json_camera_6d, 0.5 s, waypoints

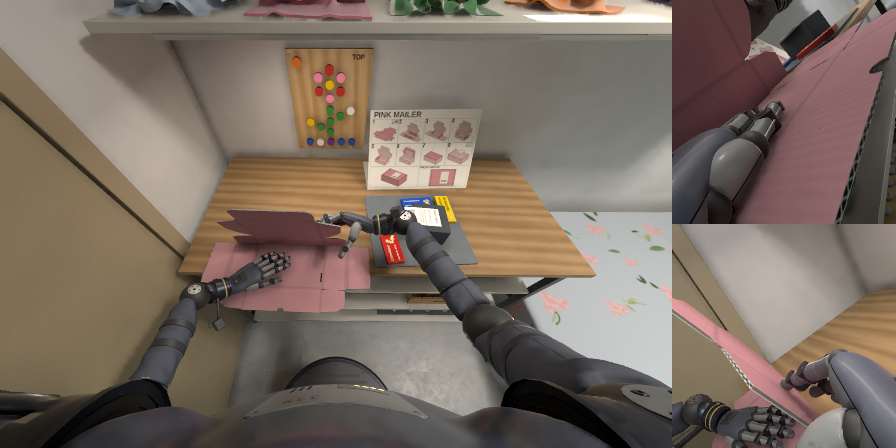R -21 45 646, -76 65 -9, -64 -70 33, 96, tips 15 -12 123, 21 96 127, 4 105 125, -13 106 122, -28 103 103. L -221 198 762, 41 30 86, -73 68 11, 29, tips 55 -104 74, 26 -144 97, 4 -154 102, -19 -144 98, -40 -122 85. Base. Head 0 53. Camera 1449, 0 -61 -79
{"right": {"position": [-0.021, 0.045, 0.646], "rotation": [-0.152, -0.304, -0.940, -0.637, -0.698, 0.328], "gripper": 0.096, "thumb": [0.015, -0.012, 0.123], "index": [0.021, 0.096, 0.127], "middle": [0.004, 0.105, 0.125], "ring": [-0.013, 0.106, 0.122], "little": [-0.028, 0.103, 0.103]}, "left": {"position": [-0.221, 0.198, 0.762], "rotation": [0.551, 0.667, -0.501, -0.726, 0.680, 0.107], "gripper": 0.029, "thumb": [0.055, -0.104, 0.074], "index": [0.026, -0.144, 0.097], "middle": [0.004, -0.154, 0.102], "ring": [-0.019, -0.144, 0.098], "little": [-0.040, -0.122, 0.085]}, "base": [0.000, 0.000, 0.000], "head": [0.000, 0.919]}

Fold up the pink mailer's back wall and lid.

{"right": {"position": [-0.018, 0.068, 0.661], "rotation": [-0.257, 0.027, -0.966, -0.764, -0.618, 0.186], "gripper": 0.096, "thumb": [0.015, -0.012, 0.124], "index": [0.020, 0.095, 0.126], "middle": [0.004, 0.106, 0.125], "ring": [-0.013, 0.106, 0.122], "little": [-0.028, 0.104, 0.103]}, "left": {"position": [-0.222, 0.201, 0.765], "rotation": [0.553, 0.660, -0.508, -0.727, 0.680, 0.093], "gripper": 0.028, "thumb": [0.056, -0.104, 0.074], "index": [0.026, -0.144, 0.097], "middle": [0.004, -0.153, 0.102], "ring": [-0.019, -0.143, 0.101], "little": [-0.041, -0.122, 0.086]}, "base": [0.000, 0.000, 0.000], "head": [0.001, 0.919]}
